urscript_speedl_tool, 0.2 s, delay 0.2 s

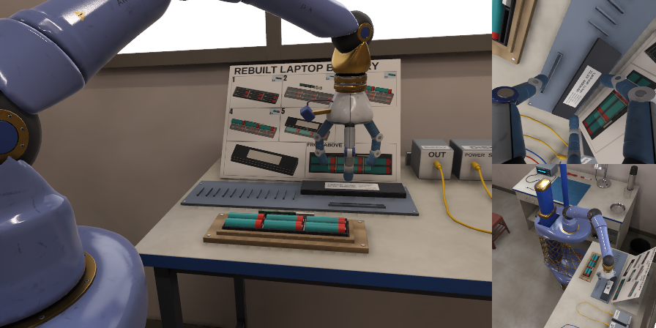R 193 244 719, 1 100 4, 22 -4 98, 90, tips 0 -53 147, 46 27 146, -46 27 146. Base. Camera 315, -2 31 95, 100 5 0

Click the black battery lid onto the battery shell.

speedl(in_tool([-0.004, 0.028, 0.071, 0.07, 0.00, 0.00]), a=5)
rq_move(93)
set_thumb([0.000, 0.000, 0.000])
set_index([0.000, 0.000, 0.000])
set_middle([0.000, 0.000, 0.000])
set_base([0.000, 0.000, 0.00])
